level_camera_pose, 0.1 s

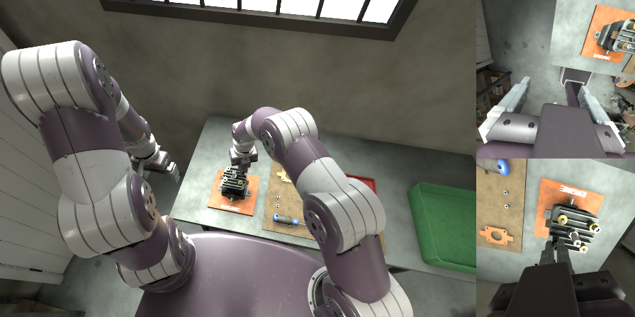R 20 746 441, 0 100 0, -98 0 -21, 10. L -249 635 347, 0 100 0, 98 0 -21, 94. Base. Camera 1724, 0 84 55, 100 0 0
R505686360500600500402500479010 L438659337500600500598500479094 B500500500

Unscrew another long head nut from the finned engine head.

R505686360501600501400501500025
